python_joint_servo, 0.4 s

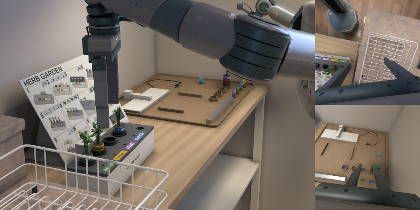R joints 123 130 -97 116 -104 81 4, 286 -747 179, 53 -18 -83, -34 -94 -1, 46. L joints 113 52 -95 86 103 -104 35, 623 398 332, 0 0 -100, 0 100 0, 128. Torso joints 720. Base. Camera 440 1409 697, 7 -94 -33, -100 -7 -2
right.servo_j([2.145, 2.274, -1.695, 2.031, -1.810, 1.421, 0.075])
right.gripper.move(0.046)
left.servo_j([1.966, 0.913, -1.655, 1.504, 1.800, -1.814, 0.610])
left.gripper.move(0.128)
torso.move(0.720)
base.move(0.000, 0.000, 0.000)

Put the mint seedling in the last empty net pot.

right.servo_j([2.152, 2.366, -1.727, 1.938, -1.816, 1.359, -0.098])
left.servo_j([1.967, 0.911, -1.655, 1.500, 1.800, -1.816, 0.608])
